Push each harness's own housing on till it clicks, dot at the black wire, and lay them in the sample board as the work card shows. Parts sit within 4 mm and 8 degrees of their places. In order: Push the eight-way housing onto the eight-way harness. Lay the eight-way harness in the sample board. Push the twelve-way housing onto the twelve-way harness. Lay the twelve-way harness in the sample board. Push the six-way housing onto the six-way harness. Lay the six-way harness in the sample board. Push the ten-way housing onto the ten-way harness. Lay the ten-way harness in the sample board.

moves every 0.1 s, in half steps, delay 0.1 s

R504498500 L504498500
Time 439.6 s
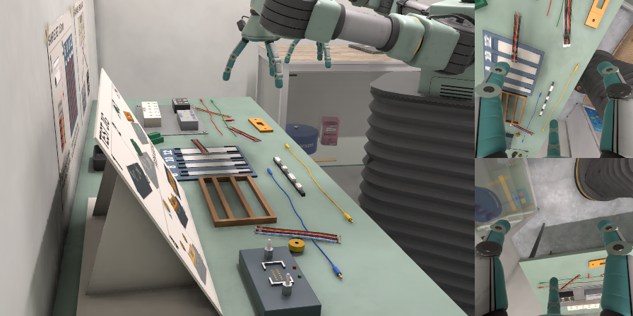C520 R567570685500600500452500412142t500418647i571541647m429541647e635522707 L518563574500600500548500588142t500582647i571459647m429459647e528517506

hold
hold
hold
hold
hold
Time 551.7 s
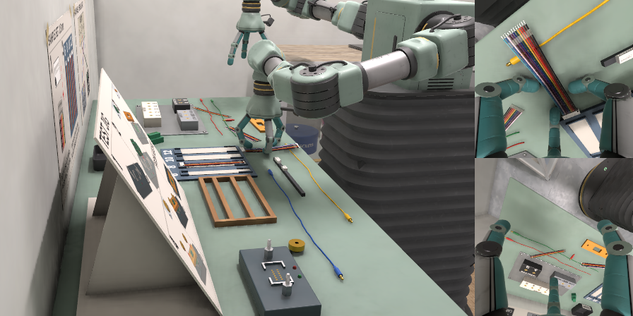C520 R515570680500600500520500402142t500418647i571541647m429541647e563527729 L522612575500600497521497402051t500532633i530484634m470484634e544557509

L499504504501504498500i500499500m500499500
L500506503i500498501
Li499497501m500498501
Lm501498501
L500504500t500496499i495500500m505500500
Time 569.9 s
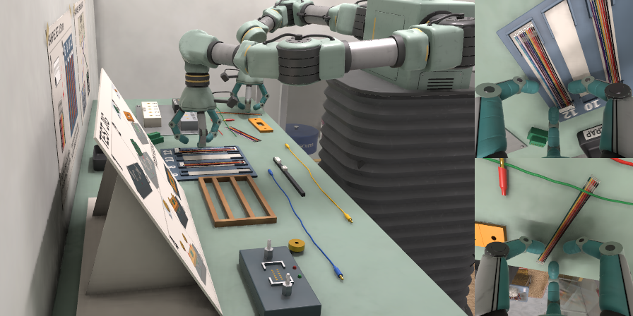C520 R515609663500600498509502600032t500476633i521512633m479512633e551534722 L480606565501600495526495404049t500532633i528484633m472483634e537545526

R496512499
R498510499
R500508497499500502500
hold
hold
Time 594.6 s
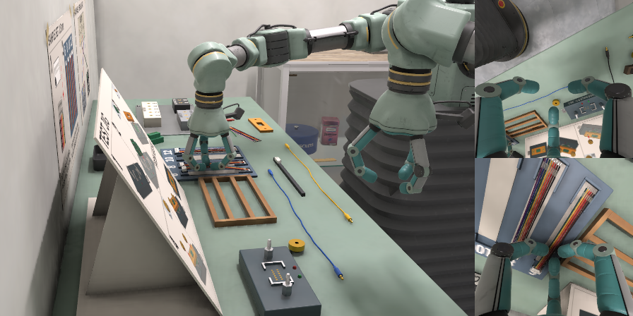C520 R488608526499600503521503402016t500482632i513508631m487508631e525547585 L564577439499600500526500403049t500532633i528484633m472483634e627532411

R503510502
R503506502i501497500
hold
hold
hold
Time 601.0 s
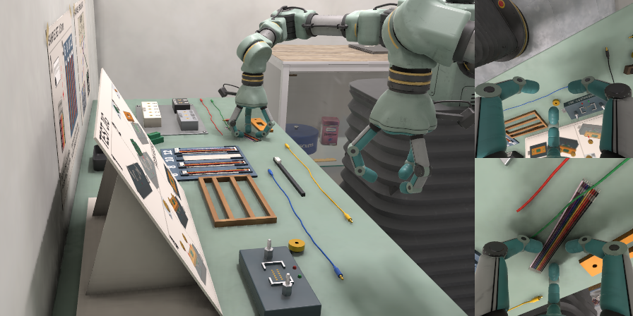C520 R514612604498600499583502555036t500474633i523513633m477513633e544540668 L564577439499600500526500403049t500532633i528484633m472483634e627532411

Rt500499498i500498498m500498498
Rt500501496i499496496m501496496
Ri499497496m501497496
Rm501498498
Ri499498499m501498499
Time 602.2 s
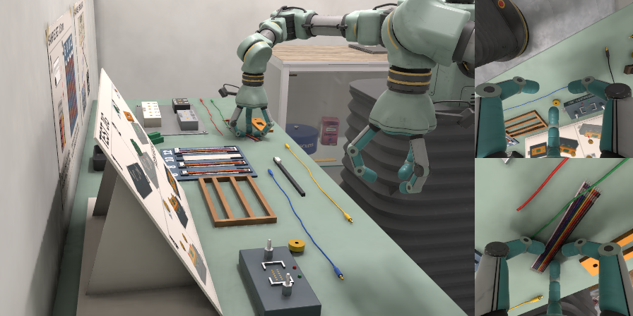C520 R515612603498600499583503555028t500476632i518512631m483512631e543540668 L564577439500600500526500403049t500532633i528484633m472483634e627532411

R551486441500550500500
R554462435499572502500
R550436440497584500500
R543416445497590500500
R541412445497594500500
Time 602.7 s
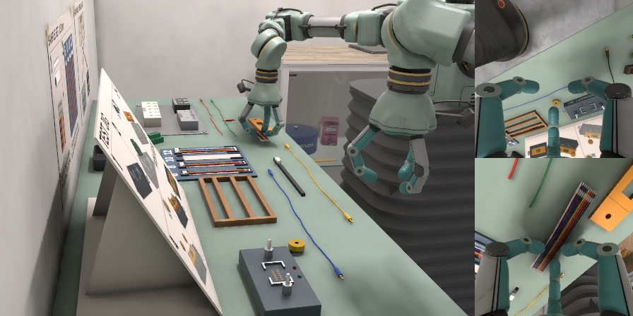C520 R523606593497600499598503520027t500476633i517511632m484511632e539541663 L564577439500600500526500403049t500532633i528484633m472483634e627532411

R545426433499594502500
R550444420499594502500
R555466408499594502500
R560482402499594502500
R561496400499594502500
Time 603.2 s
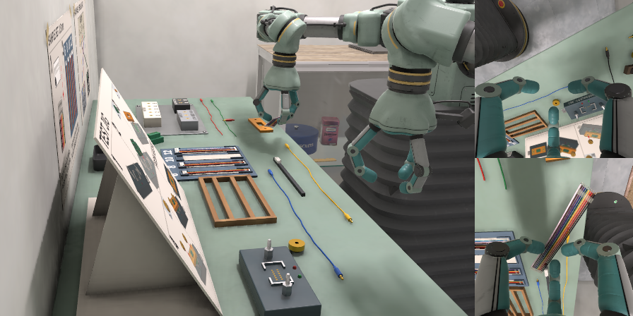C520 R534594576495600500588504452027t500476633i517511632m484511632e529541645 L564577439500600500526500403049t500532633i528484633m472483634e627532411

R564508400498594503500
R561524403499596504500
R557540408500594503500
R549558422499588502500t500505497i500497499m500497499
R541568435499576502500
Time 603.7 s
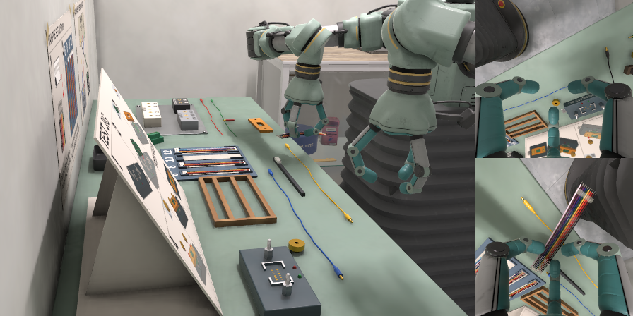C520 R545599557495600504542506410027t500476633i517511632m484511632e523552619 L564577439500600500526500403049t500532633i528484633m472483634e627532411

R530566455499552502500
R521552471499530502500
R512532484
hold
hold
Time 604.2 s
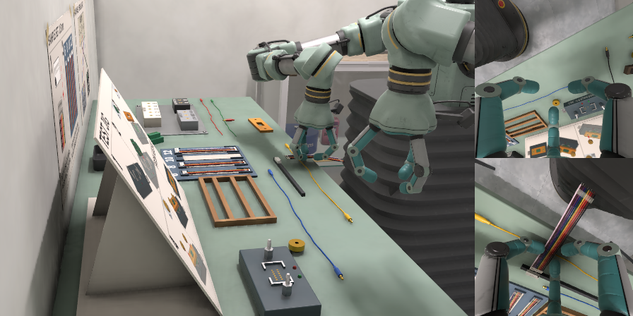C520 R549609551495600505520506402027t500476633i517511632m484511632e525561612 L564577439500600500526500403049t500532633i528484633m472483634e627532411

hold
hold
R496500502
R490500500
R486502499
R486500499
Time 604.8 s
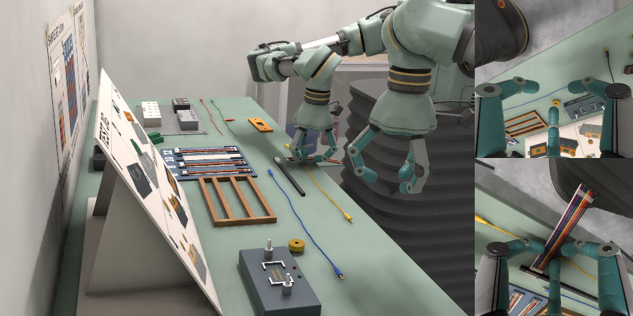C520 R548610550495600505520506402027t500476633i517511632m484511632e525562612 L564577439500600500526500403049t500532633i528484633m472483634e627532411

R487500500
R490500500
hold
hold
R500498503
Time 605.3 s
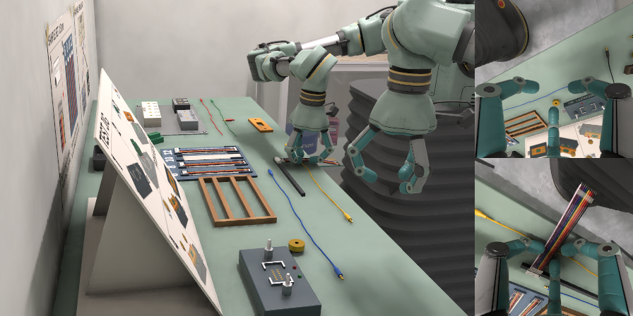C520 R546610550495600505520506402027t500476633i517511632m484511632e525561612 L564577439500600500526500403049t500532633i528484633m472483634e627532411

hold
Ri501496499m499496499
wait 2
R499498502t500505498i498498499m502497499
hold
R497496500
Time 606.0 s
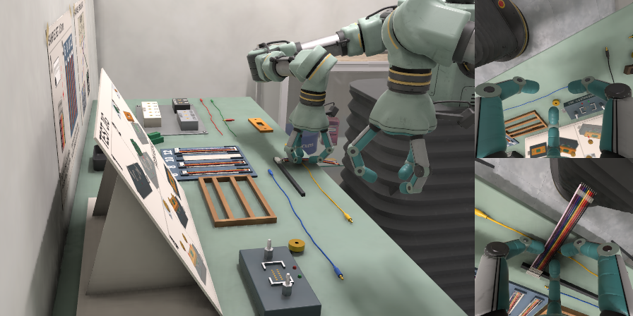C520 R546610550495600505520506402027t500476633i517511631m483511631e525561612 L564577439500600500526500403049t500532633i528484633m472483634e627532411

hold
R497496500
hold
R497498500
hold
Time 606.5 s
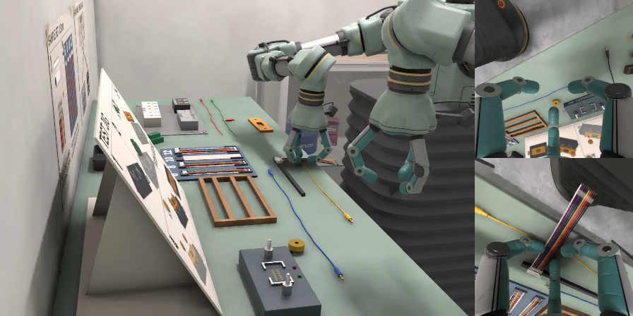C520 R545610550495600505520506402026t500476633i516511631m484511632e525561612 L564577439500600500526500403049t500532633i528484633m472483634e627532411

R498498503
R499498502
hold
Ri500497499
hold
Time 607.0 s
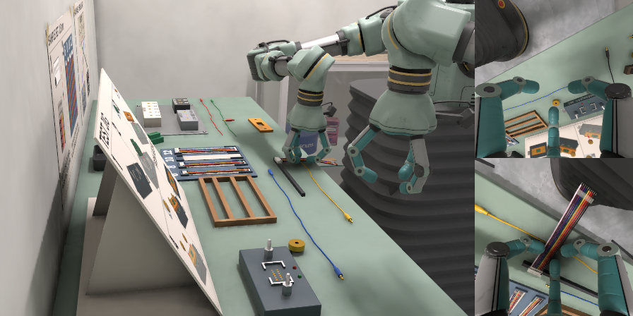C520 R544610550495600505520506402026t500476633i516511631m484511632e525561613 L564577439500600500526500403049t500532633i528484633m472483634e627532411

hold
R499498502
R497498500
R494498501
hold
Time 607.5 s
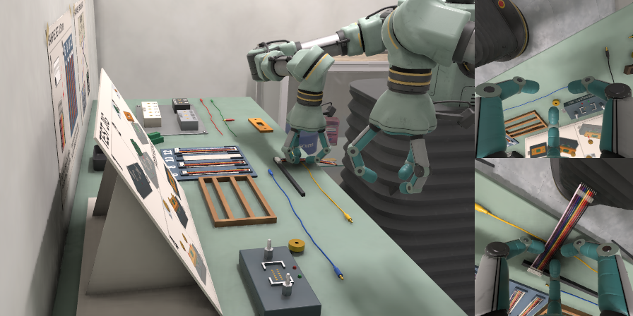C520 R544610549495600505520506402026t500476633i516511631m484511632e525561613 L564577439500600500526500403049t500532633i528484633m472483634e627532411

hold
R499498502
hold
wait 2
R502486504498500506500
R499474507496500515500
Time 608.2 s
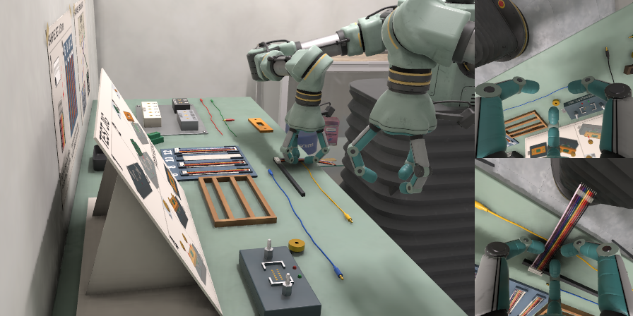C520 R543610549495600505520506402026t500476633i516511631m484511632e525561613 L564577439500600500526500403049t500532633i528484633m472483634e627532411

R496452512495498526500
R488438521494498533500
R469436539493498528500
R451444556496498515500
R437470567
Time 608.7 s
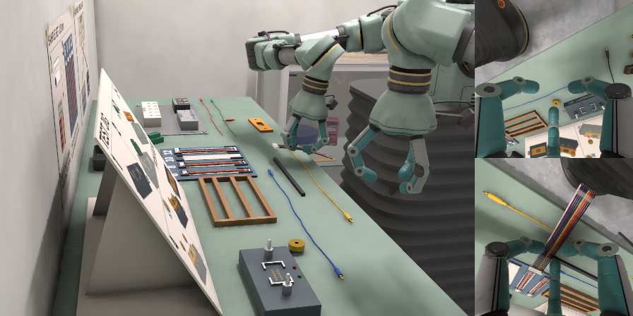C520 R541602552480598501520505402026t500476633i516511631m484511632e523553614 L564577439500600500526500403049t500532633i528484633m472483634e627532411

R434498570501500498500
R442526561502500494500
R453544550505500491500
R466552537504500485500
R475552526505502478500
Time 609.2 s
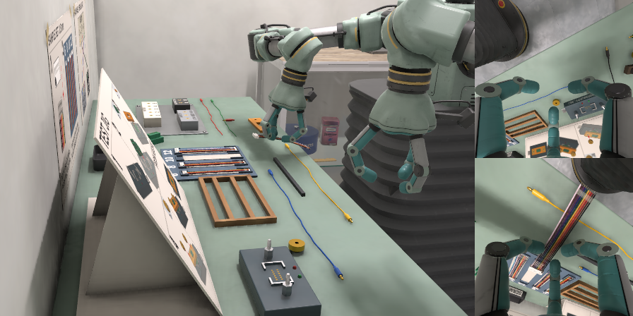C520 R529602564480598501520505402026t500476633i516511631m484511632e525551631 L564577439500600500526500403049t500532633i528484633m472483634e627532411

R484548518504502475500
R487540513504502475500
R491530511502502481500
R494520508503500487500
R498512506
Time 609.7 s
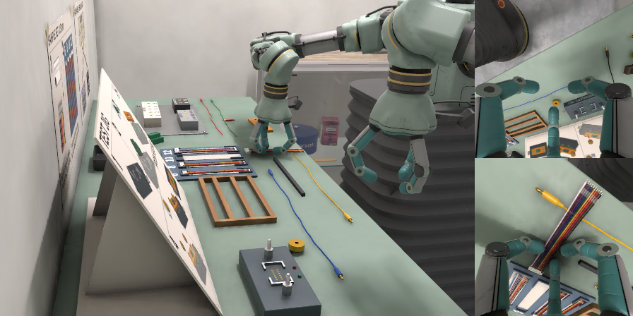C520 R525611567495600505520505402026t500476633i516511631m484511632e528557635 L564577439500600500526500403049t500532633i528484633m472483634e627532411

R500504503501500496500
hold
hold
hold
Rt500505497i498497498m502496498
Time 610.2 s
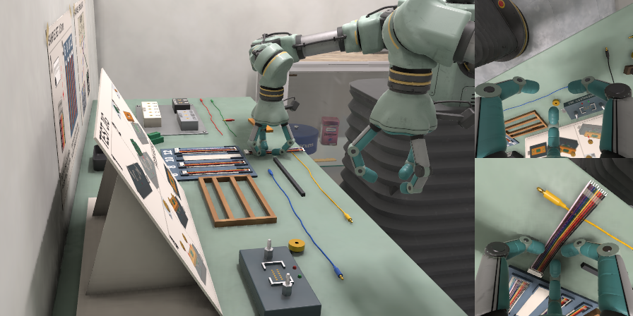C520 R525612568499600505520506402026t500476633i516512631m485512631e528558635 L564577439499600500526500403049t500532633i528484633m472483634e627532411

R499504502t500508496i494494496m505494496
R499506502t500510495i492493495m508493494
R496508502
Ri494493495
R497506500
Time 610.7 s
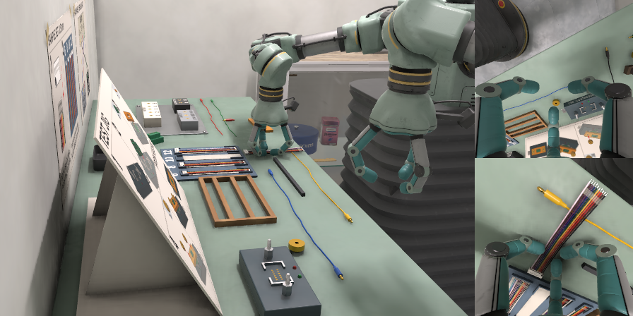C520 R524613568499600506520506402022t500476632i512512630m489512629e528558635 L564577439499600500526500403049t500532633i528484633m472483634e627532411

hold
hold
hold
hold
R497506500
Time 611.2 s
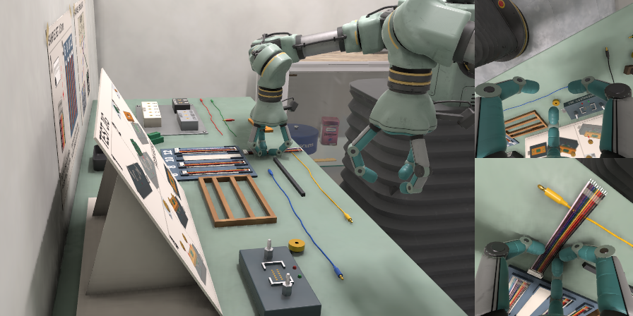C520 R524613568499600506520506402020t500476632i510512629m490512629e528558634 L564577439499600500526500403049t500532633i528484633m472483634e627532411

R494506501
R492506501
R490506500
R490506500
R490506500
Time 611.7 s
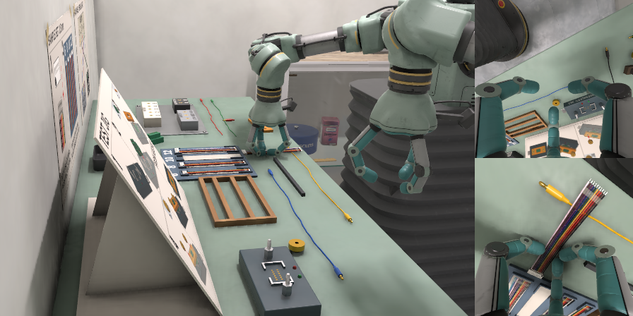C520 R523613567499600506520506402020t500477632i510512629m490512629e528557634 L564577439499600500526500403049t500532633i528484633m472483634e627532411

R490506500
R487506500
R486506499
hold
R488504499m499492498
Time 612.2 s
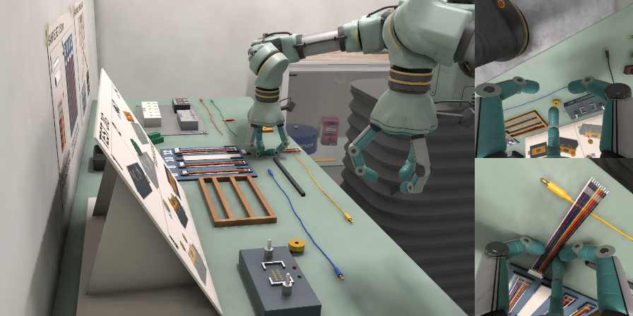C520 R522613567499600506520506402020t500477631i510512629m492512628e528557634 L564577439499600500526500403049t500532633i528484633m472483634e627532411

hold
hold
R494504501
hold
hold
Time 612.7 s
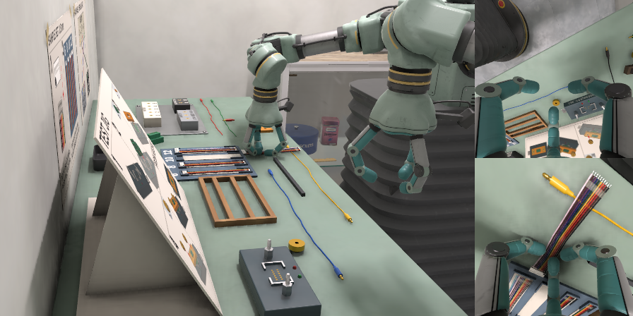C520 R521613567499600506520506402017t500478631i511514629m491505626e528557634 L564577439499600500526500403049t500532633i528484633m472483634e627532411

hold
R493504499
hold
R490504500
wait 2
Rt500507497i495490495
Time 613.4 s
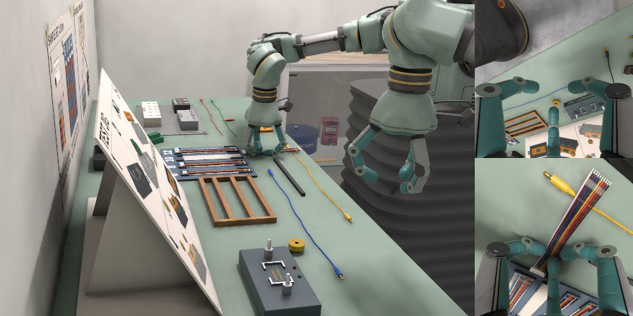C520 R521613567500600506520506402017t500478631i512514629m491505626e528557634 L564577439499600500526500403049t500532633i528484633m472483634e627532411

hold
hold
R499496502t500505499i497492497m499501502
R502490504t500503499i498495498
R503490505t500501499i499498499m499500500
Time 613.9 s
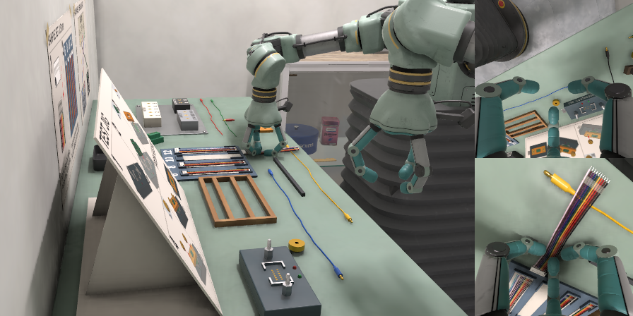C520 R521613567499600506520506402018t500478631i512514629m491505627e528557634 L564577439499600500526500403049t500532633i528484633m472483634e627532411

Rt500499499i500501500m500500499
Rt500498499i502502500m499501499
Rt500496500i503502500m497502500 L503496502
Rt500492501i510503501m488507503
Rt500494501i510501502m487508504
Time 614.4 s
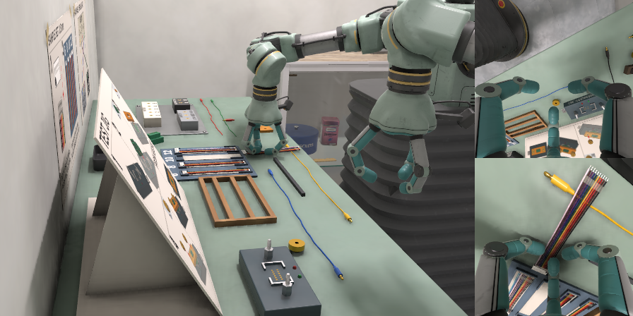C520 R521612567499600505520505402021t500476631i513515629m489506626e528557634 L564577439500600500526500403049t500532633i528484633m472483634e627532411

Ri509500502m489507504
Rt500499501i505499502m493504503
R506496502497500500500i503500501
R510494503i502500501m497502502
R512494504494500501500
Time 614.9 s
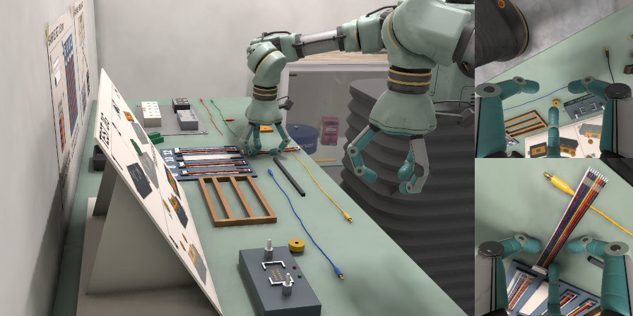C520 R521612567499600505520505402042t500470632i525515632m476514631e528557634 L564577439499600500526500403049t500532633i528484633m472483634e627532411

R512494504m498501502
Rm499501501
hold
R503496502m501500499
hold
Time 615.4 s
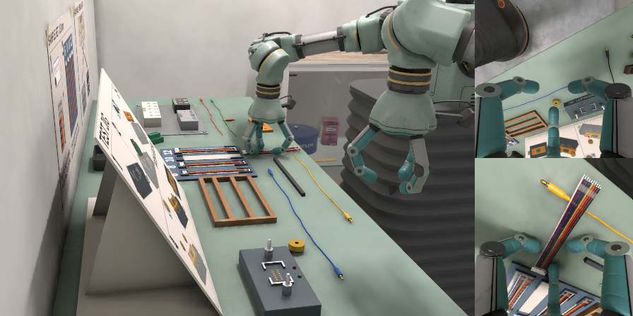C520 R523611568499600503520503402044t500470633i526515632m474515633e528557636 L564577439500600500526500403049t500532633i528484633m472483634e627532411

hold
R504500501498494499500
R507504498498490499500
R507506498498490499500
R506508499
hold
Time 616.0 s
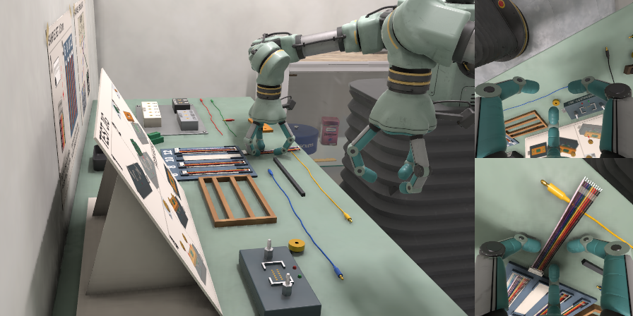C520 R523612567499600502525502403044t500470633i526515632m474515632e528558636 L564577439500600500526500403049t500532633i528484633m472483634e627532411

hold
R502500501
Rt500510500i493496501m507496501
Rt500513500i490494501m510494501
Rt500512500i490494500m510494500
Rt500501499i498498499m505497499
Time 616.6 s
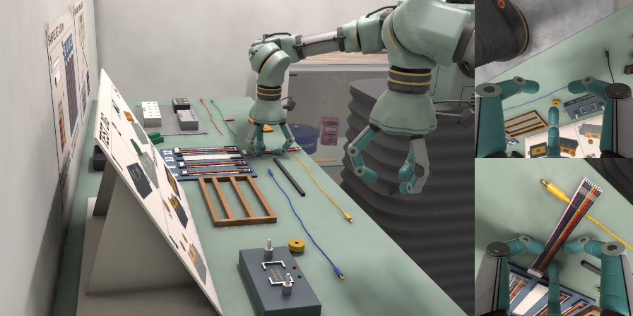C520 R524612567499600502525502403032t500477633i521513633m479513633e529558636 L564577439499600500526500403049t500532633i528484633m472483634e627532411

Rt500500497i500497497m503497497
Rt500501496i499496496m504496495
Rt500503497i499498498m503496497
Rt500505498i497498499m503496498
Ri498498500
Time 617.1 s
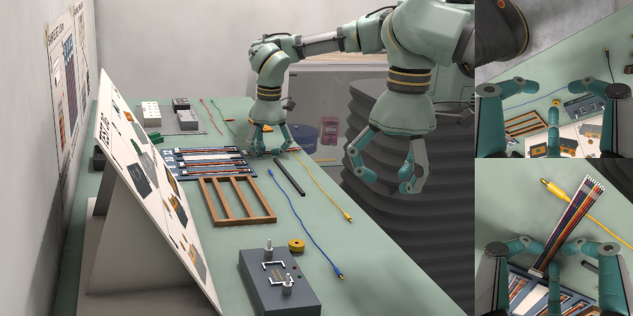C520 R523612567499600502525502403029t500476632i518511631m481512632e529558636 L564577439500600500526500403049t500532633i528484633m472483634e627532411

hold
hold
Ri499496499m503495498
hold
R502496501
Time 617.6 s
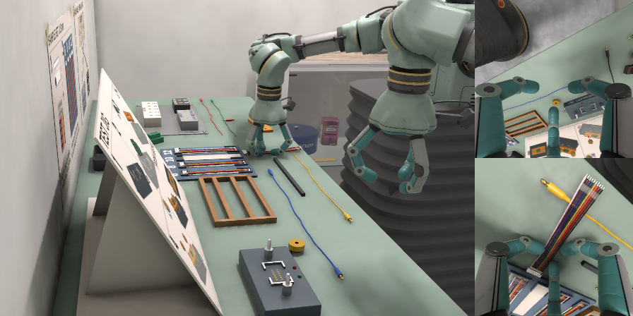C520 R524612567499600502525502403029t500476632i517511632m481512632e529558636 L564577439499600500526500403049t500532633i528484633m472483634e627532411

R503492502
R505490504503502500500
R508488506503504500500
R509494505504506501500i500496499
R509502505504506501500
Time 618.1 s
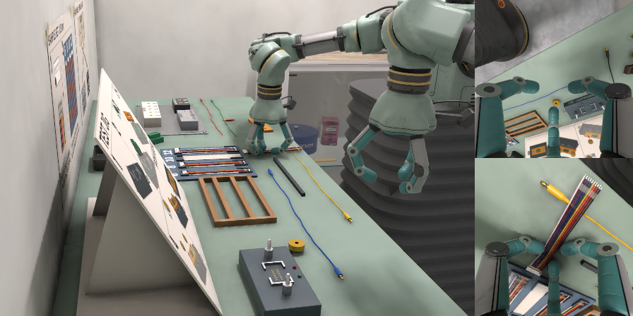C520 R524611567499600503524503403028t500476633i517511632m481511632e528557636 L564577439500600500526500403049t500532633i528484633m472483634e627532411

R506508502504506501500
R503510502504506501500
hold
hold
hold
